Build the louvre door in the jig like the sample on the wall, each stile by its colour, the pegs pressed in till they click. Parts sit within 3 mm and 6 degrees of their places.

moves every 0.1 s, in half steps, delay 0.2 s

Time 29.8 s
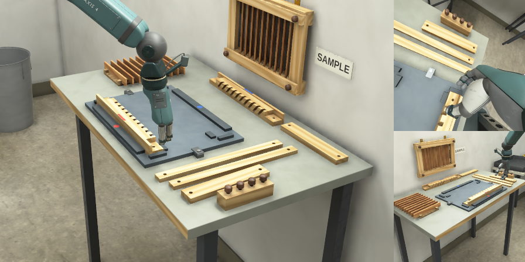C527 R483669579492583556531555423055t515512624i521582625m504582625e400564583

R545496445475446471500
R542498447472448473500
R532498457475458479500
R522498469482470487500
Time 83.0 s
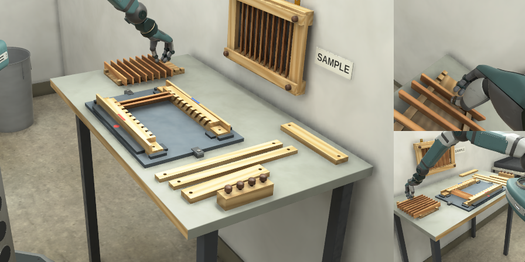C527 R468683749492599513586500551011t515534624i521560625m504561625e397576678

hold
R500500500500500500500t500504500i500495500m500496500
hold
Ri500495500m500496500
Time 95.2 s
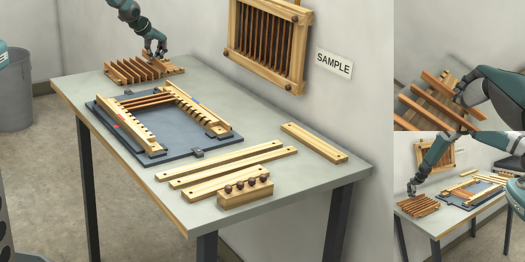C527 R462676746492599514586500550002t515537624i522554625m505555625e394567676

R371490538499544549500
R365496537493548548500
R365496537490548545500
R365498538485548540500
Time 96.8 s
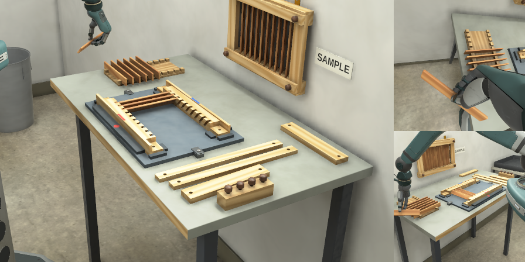C527 R405668761448581529579558479002t515537624i522554625m505555625e372556687

B485501445
R502498498 B482501437
B480501429
B479502423
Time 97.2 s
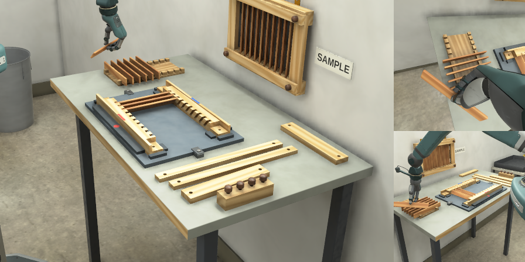C527 R426668741454581537574558467002t515537624i522554625m505555625e383556673

R500500498 B478502418
B477502417
B477502418
B478502419
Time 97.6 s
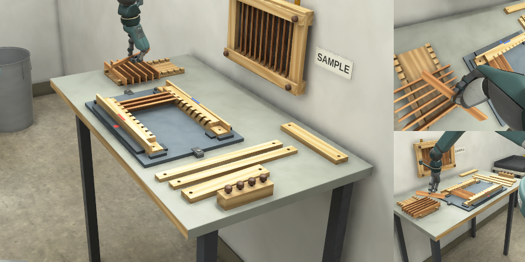C527 R451668708463581547565558451002t515537624i522554625m505555625e393556651

Ri499495498m500495497 B478502422
B479502426
B481501432
B484501441
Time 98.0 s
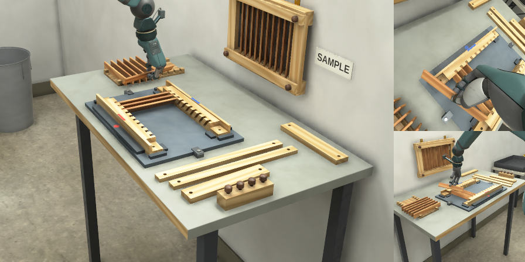C527 R466668675473581553554558439002t515537624i521555625m505554625e398556634

B486501449
R500500502 B489501458
R500500502 B492501469
B495501482
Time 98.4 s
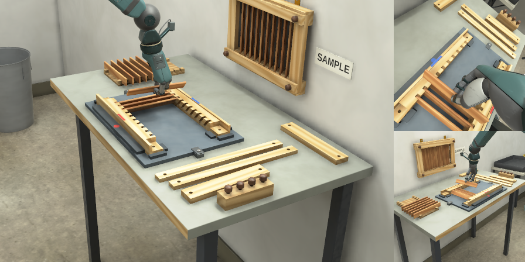C527 R473668646482581557543558431002t516537624i521555625m505554624e399556616

hold
R499500504
hold
hold
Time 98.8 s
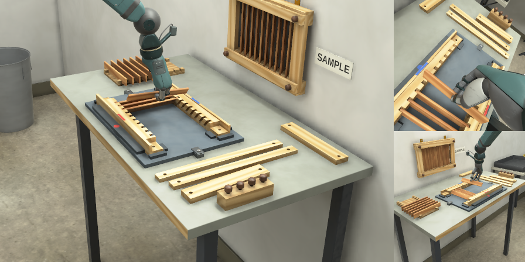C527 R474668639485580557540558429002t516537624i521555625m505554624e399556610

hold
R494516499501494494500 B500500500
R490532500502490488500
R490536500502490488500
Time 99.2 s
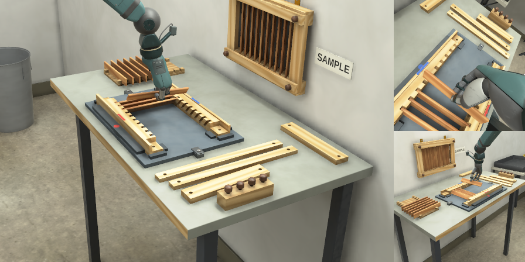C527 R474669639485581557542558430002t516537624i521555625m505554624e399556610

R494526499502492490500
R496516499
hold
R500500500500500500500
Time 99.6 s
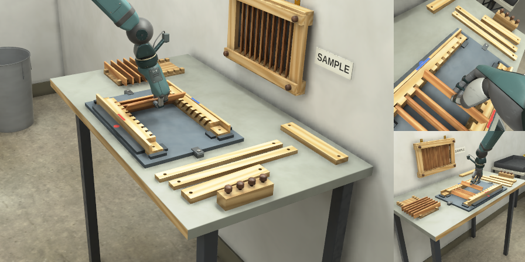C527 R473674639487581557550555433002t516537624i521555625m505554624e399557610

hold
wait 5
R500504500499500504500t499510496m500496498
R500508500499498506500
R499512504
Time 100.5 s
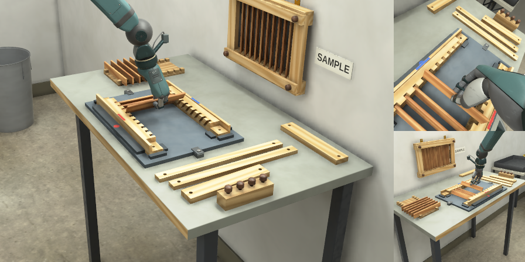C527 R473675639487581557550555433002t516537624i521555625m505554624e399557610

R497512506500500502500
R495512507
R495510507
R499508508
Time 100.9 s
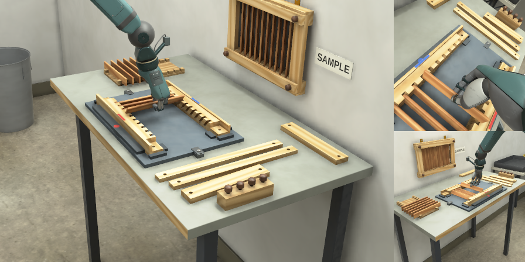C527 R472677640485581556548556433002t515537624i521555625m504554624e400559610

R505506507
R507504507
R507504507
R500510510
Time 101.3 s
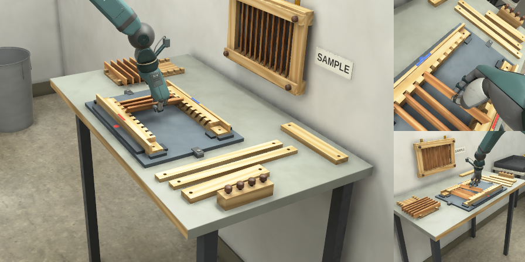C527 R472679641485581557548556433002t515537624i521555625m504554624e401560611

R494518513
R489522514500502498500
R489522514
R492516511500500500500
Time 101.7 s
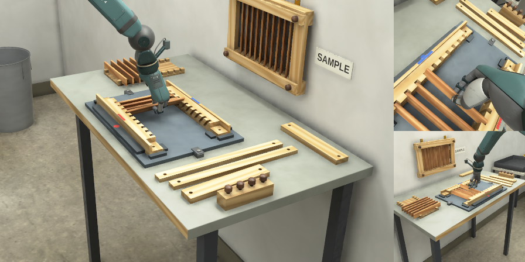C527 R472681643485581557548556433002t514537624i521555625m504554624e401562613

hold
hold
hold
R504488491t502510497m500497499
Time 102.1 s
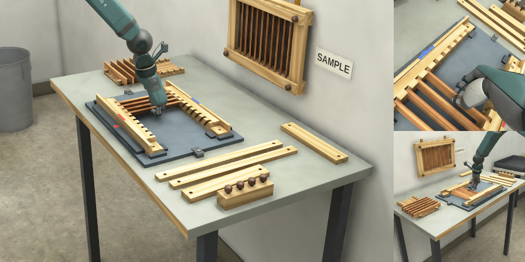C527 R470684645485581557548557433002t514537624i521555625m504554624e401563614

R508476481
R511468475
R509468475
R508468477
R508472477500500500500
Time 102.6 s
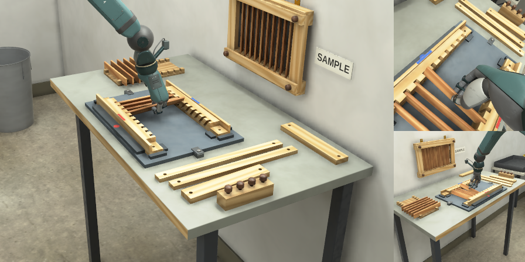C527 R472680642485581557548556433003t515537624i521555625m504554625e401561612

R505482485
hold
hold
hold
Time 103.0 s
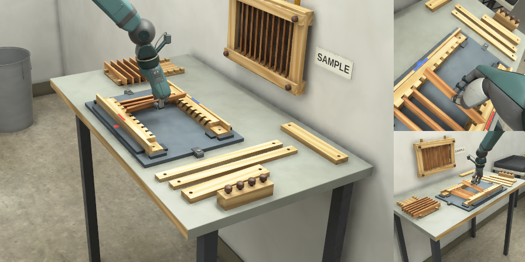C527 R473674638486581557548556432003t515537624i521555625m504554625e400558609

hold
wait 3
R502502502497496506500
R503504505496492509500
R505504507496490511500
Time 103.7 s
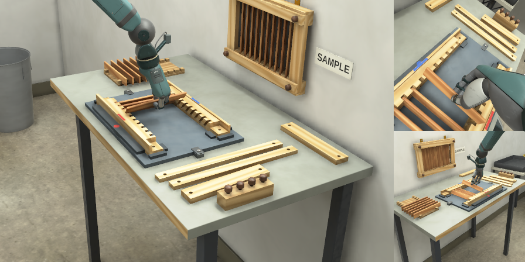C527 R473674638485581557548556432003t515537624i521555625m504554625e400558609

R503502505497492508500
hold
R500500502500500502500
hold
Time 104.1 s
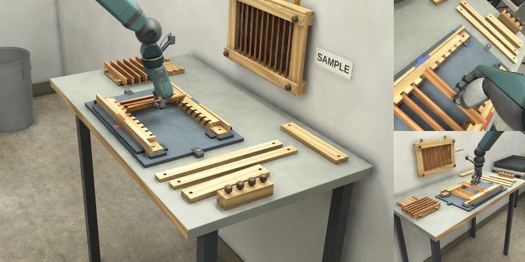C527 R473675639476581553548557434003t515537624i521555625m504554625e401561610

R500500500
hold
hold
hold
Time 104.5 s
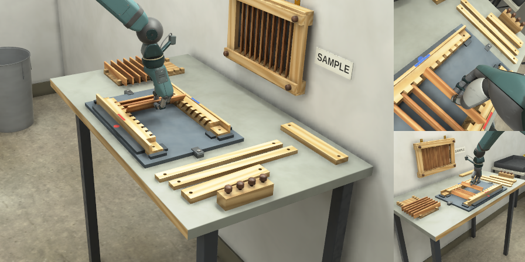C527 R473675639476581553548558434003t515537624i521555625m504554625e402562610

hold
hold
R500500498
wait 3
R497506506
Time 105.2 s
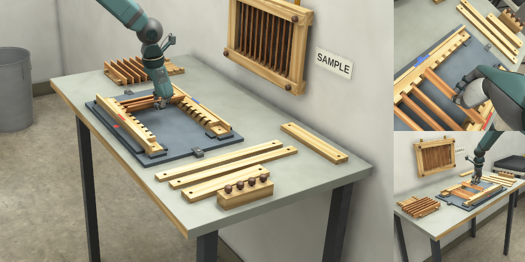C527 R473675638476581553548558434003t515537624i521555625m504554625e402562610

R494512509
R494516511
R494516511
R498512510
R505506507
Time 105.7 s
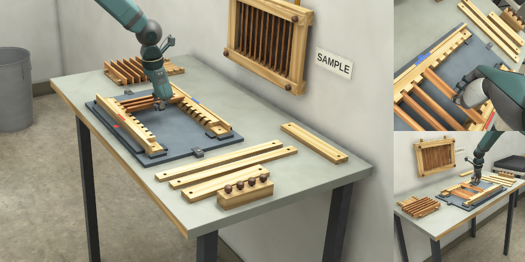C527 R473677640476581553548558434003t515537624i521555625m504554625e402562611

R509502506
R507504507
R500510510
R494518513
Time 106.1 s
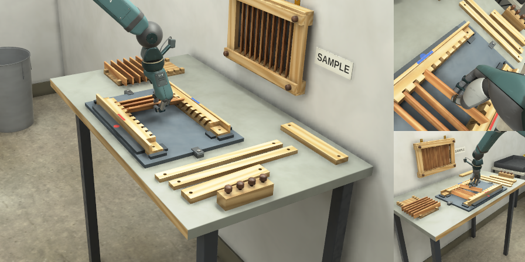C527 R473679642476581553548558434003t515537624i521555625m504554625e403564612

R491524515
R489522514
R494516511
R497508506500500500500
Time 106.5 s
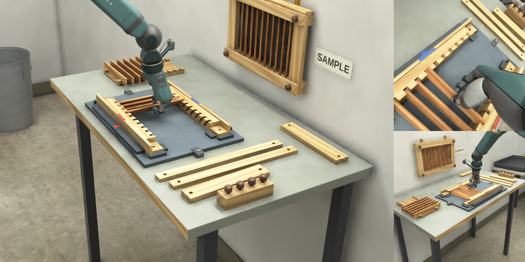C527 R472682644476581553548558434003t514537624i521555625m504554625e403566613

hold
hold
Rt501508498i500496499
Rt500503500i500499500m500499500
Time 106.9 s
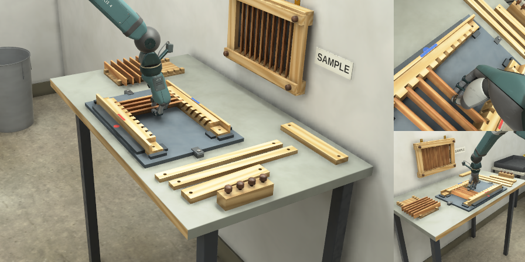C527 R471684645476581554548558434003t514537624i521555625m504554625e403567614

Rt500499500i500501500m500501500
Rt500497500i500503500m500503500
Rm500503500
hold
Ri500502500m500503500
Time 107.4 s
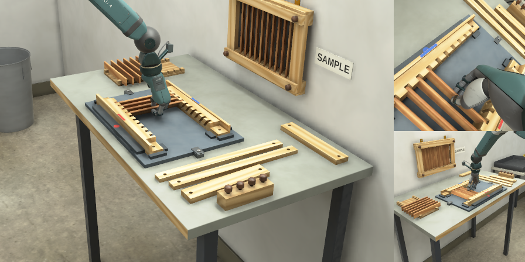C527 R471684645476581554548558434006t514535624i521557625m504555625e403567614

Rt501500500m500503500
Ri500502500
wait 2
R509462485500502500500
R515430482500500498500
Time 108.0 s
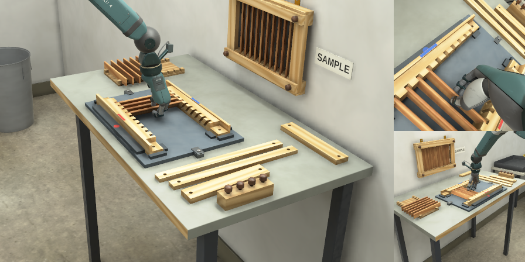C527 R471684645476581554548558434011t515534624i521560625m504560625e403567614

R507434530502482490500
R492466590501458484500
R485490629502444480500
R482496635502442478500
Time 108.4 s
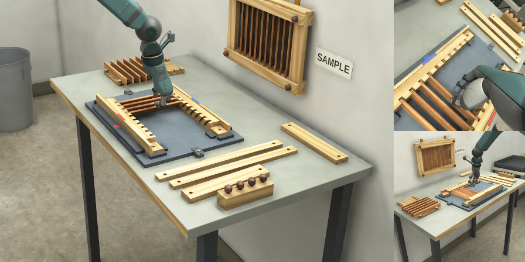C527 R473674645476581553551557436012t515534624i521560625m504560625e400561613

R480498635502444476500
R478498634502444476500
R477500636502446476500
R477500638501446474500
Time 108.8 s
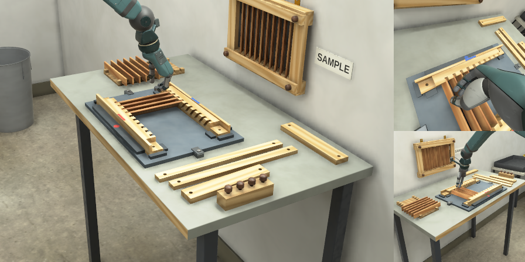C527 R469672671470585543580547463012t515534624i521560625m504560625e396562625

R477498636503448474500
R477500636501448474500
R477500636501450474500
R475500636503452472500
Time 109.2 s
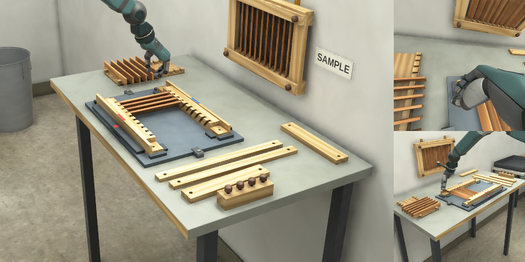C527 R465672698471590531595532497012t515534624i521560625m504560625e393567636

R475498636503452470500
R474502630503456472500
R480510612502462476500
R484522589502472480500
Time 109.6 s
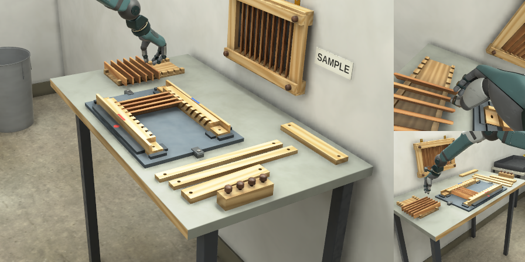C527 R460672728480596522593511535012t515534624i521560625m504560625e387581649

R490528553502484488500
R494528521503494494500
R499518504
hold
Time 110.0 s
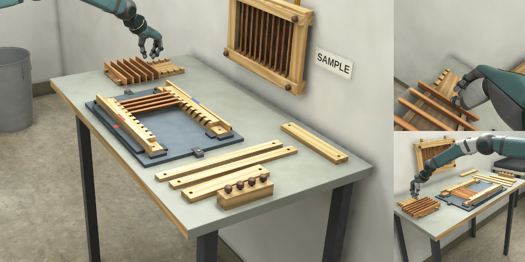C527 R457676742487597519586501550012t515534624i521560625m504560625e386592654

R500500500500500500500
hold
hold
hold
hold
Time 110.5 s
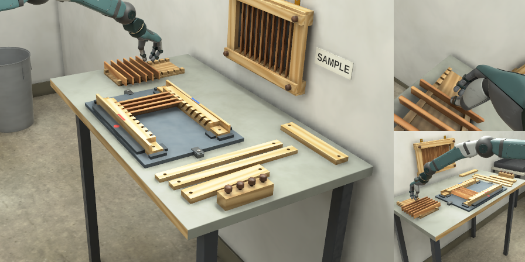C527 R457678743488597520586500551012t515534624i521560625m504560625e386594654

hold
R498512498
R498524498
R498532500
R500528500
R500518500
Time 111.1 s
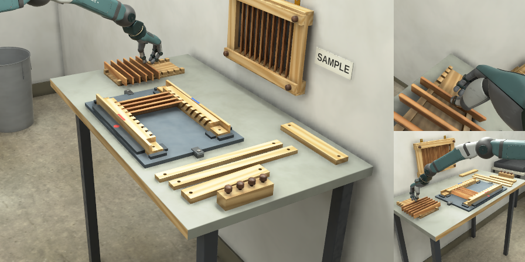C527 R457681743488597520586500551012t515534624i521560625m504560625e386596654

hold
hold
Rt500505500i500495500m500495500
hold
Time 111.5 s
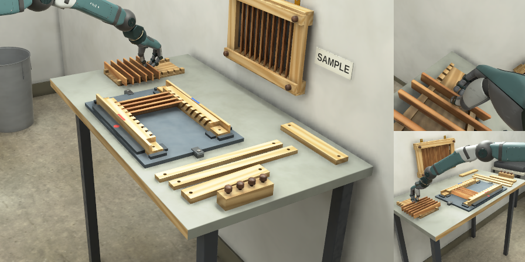C527 R457684743488597520586500551012t515534624i521560625m504560625e386599654

Rt500505500i500495500m500495500
Rt500499500i500494500m500495500
Rt500503499i500498499m500499499
Rt501508497i499496498m500499499
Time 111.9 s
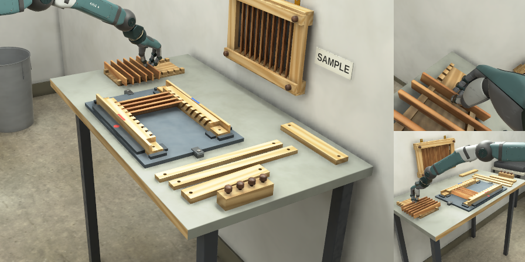C527 R457684743488597520586500551005t515536625i521556626m504556626e386599654

Rt501514495i499496497m500499498
Rt501512496i499495498
Ri500494498m500497499
Ri500493498
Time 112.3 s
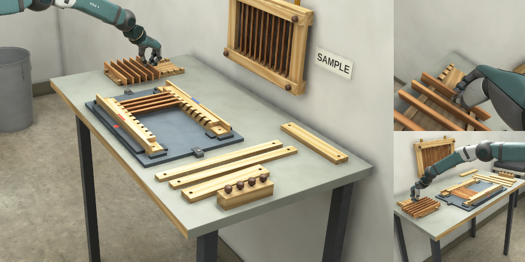C527 R457684743488597520586500551003t515538624i521556625m504556625e386599654

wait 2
R500458500
R501420494500502500500
R506406465501512506500
R513426427501524514500
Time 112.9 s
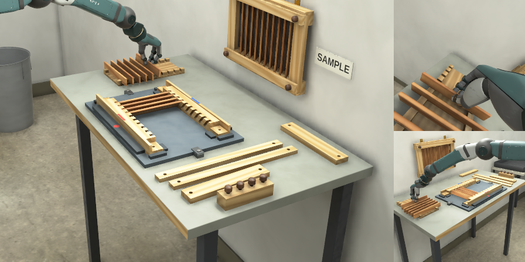C527 R457679743488597520586500551003t515538624i521555626m504556625e386597654

R521456396502536523500
R525484374502542525500
R525500364501546527500
R527502361501550527500
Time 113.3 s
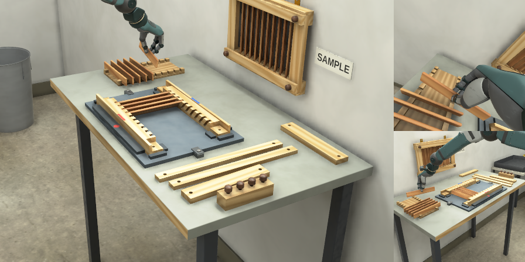C527 R460666724481595526595511531003t515538624i521555626m504556625e387572646

R527502361503552527500
R527502361504552525500
R525504360502552525500
R526504358502554525500
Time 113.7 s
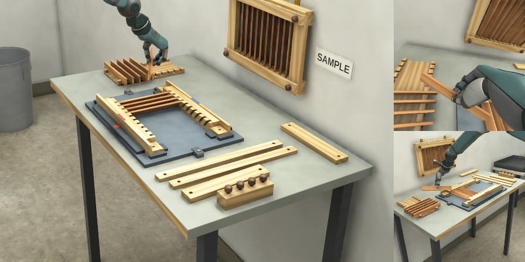C527 R465666697475590536596527497003t515538624i521555626m504556625e390562634

R528502359504556523500
R528502359504556521500
R526502358502556521500
R524502358502558521500
